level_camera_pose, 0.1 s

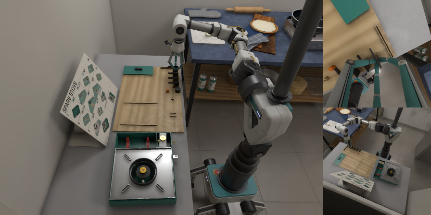R 125 909 1153, 0 100 0, 87 0 50, 0, tips 0 -6 198, 8 5 200, -4 1 199. Base. Camera 963, 3 75 66, 100 -4 0
R531727538500600500587500550000t500500500i500500500m500500500 B500500500

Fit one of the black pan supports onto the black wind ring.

R531724538500600500587500550009t500511495i481488491m516492493
